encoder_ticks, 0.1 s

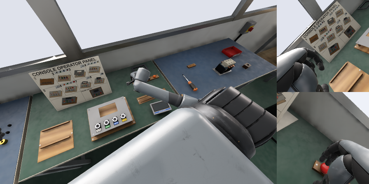R joints -1 39 -27 112 5 -67 51, 523 -272 102, 1 -1 -100, 98 -21 1, 48, tips 17 15 123, 27 79 125, 6 81 125, -13 40 67. L joints 49 129 -72 138 109 -21 -9, 420 393 291, 0 0 -100, -91 42 0, 19, tips 18 -21 108, 26 -70 109, 6 -44 75, -13 -40 67. Torso joints 824. Base. Head -33 57. Camera 109 -38 715, 45 -29 -84, -54 -84 0
2041,2488,1746,3320,2101,1291,2634,48,17,15,123,27,79,125,6,81,125,-13,40,67,2609,3520,1225,3614,3284,1804,1943,19,18,-21,108,26,-70,109,6,-44,75,-13,-40,67,824,0,0,2048,1676,2700

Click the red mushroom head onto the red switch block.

2082,2510,1775,3233,2171,1362,2580,52,17,13,123,27,81,125,6,82,125,-13,40,67,2610,3521,1225,3614,3286,1803,1941,19,18,-22,108,26,-70,109,6,-44,74,-13,-40,67,824,0,0,2048,1677,2700
